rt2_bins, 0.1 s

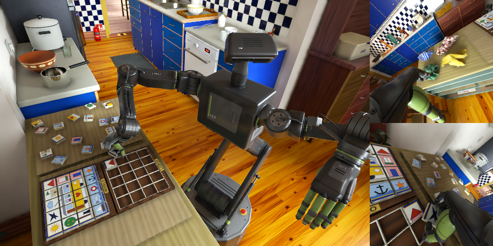R 478 -295 56, -1 -1 -100, 19 -98 0, 27, tips 16 19 107, 16 76 108, 6 45 62, -10 43 56, -22 42 51. L 327 431 311, 0 0 -100, -100 0 0, 96, tips 15 12 123, 21 -106 124, 4 -106 125, -13 -107 122, -28 -104 102. Base. Camera 797 399 813, -59 -52 -62, -68 73 4

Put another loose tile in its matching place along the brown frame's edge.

0 137 145 128 128 127 116 223 128 128 128 128 128 128 128 128 128 128 128 128 128 128 128 128 128 128 128 128 128 0 128 128 128 128 128 128 128 128 128 128 128 128 128 128 128 128 128 128
